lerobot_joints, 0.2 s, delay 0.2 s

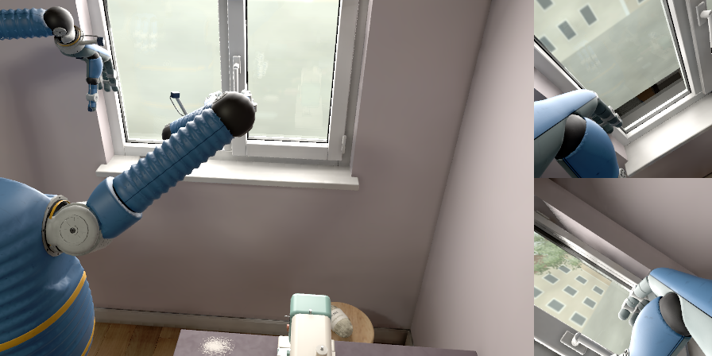R joints 149 51 20 124 16 84 32, 760 -543 1348, 100 0 2, 0 -100 0, 70, tips 27 28 198, 37 123 199, 7 123 199, -22 123 193. L joints 141 4 72 80 107 76 -109, 644 -112 1380, 0 0 -100, -100 0 0, 154, tips 26 17 196, 37 -167 199, 7 -168 200, -22 -169 194. Torso joints 295. Camera -833 -796 1975, 85 6 -52, 8 -100 1
{"right_j1.pos": 149.5, "right_j2.pos": 50.7, "right_j3.pos": 19.6, "right_j4.pos": 123.6, "right_j5.pos": 16.1, "right_j6.pos": 83.7, "right_j7.pos": 31.7, "right_grip.pos": 45, "right_thumb_x.pos": 26.8, "right_thumb_y.pos": 27.6, "right_thumb_z.pos": 197.8, "right_index_x.pos": 36.8, "right_index_y.pos": 122.7, "right_index_z.pos": 199.3, "right_middle_x.pos": 6.9, "right_middle_y.pos": 123.4, "right_middle_z.pos": 199.3, "right_ring_x.pos": -22.0, "right_ring_y.pos": 123.4, "right_ring_z.pos": 193.3, "left_j1.pos": 141.5, "left_j2.pos": 4.4, "left_j3.pos": 71.8, "left_j4.pos": 79.7, "left_j5.pos": 107.5, "left_j6.pos": 76.2, "left_j7.pos": -109.0, "left_grip.pos": 100, "left_thumb_x.pos": 26.5, "left_thumb_y.pos": 17.3, "left_thumb_z.pos": 196.4, "left_index_x.pos": 37.1, "left_index_y.pos": -167.0, "left_index_z.pos": 198.5, "left_middle_x.pos": 7.1, "left_middle_y.pos": -167.7, "left_middle_z.pos": 199.6, "left_ring_x.pos": -22.1, "left_ring_y.pos": -168.5, "left_ring_z.pos": 193.7, "t1.pos": 295.3}

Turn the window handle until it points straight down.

{"done": true}
